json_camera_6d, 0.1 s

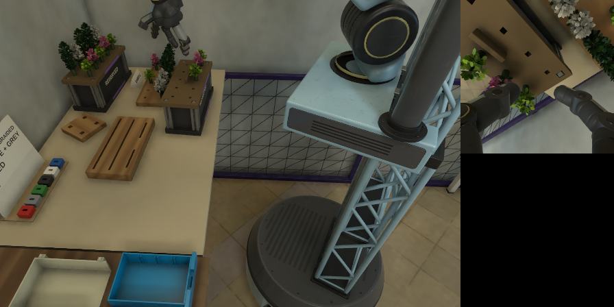R -183 -387 1088, 19 54 82, -63 -57 52, 42, tips 0 -34 176, 30 122 159, 0 32 178, -30 125 157. Base. Camera 1521, 0 -71 -70
{"arm": {"position": [-0.183, -0.387, 1.088], "rotation": [-0.749, 0.621, -0.231, -0.633, -0.570, 0.524], "gripper": 0.042, "thumb": [0.000, -0.034, 0.176], "index": [0.030, 0.122, 0.159], "middle": [0.000, 0.032, 0.178], "ring": [-0.030, 0.125, 0.157]}, "base": [0.000, 0.000, 0.000]}

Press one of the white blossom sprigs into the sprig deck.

{"arm": {"position": [-0.222, -0.377, 1.118], "rotation": [-0.706, 0.666, -0.240, -0.680, -0.543, 0.492], "gripper": 0.042, "thumb": [0.000, -0.034, 0.176], "index": [0.030, 0.125, 0.157], "middle": [0.000, 0.032, 0.178], "ring": [-0.030, 0.125, 0.157]}, "base": [0.000, 0.000, 0.000]}
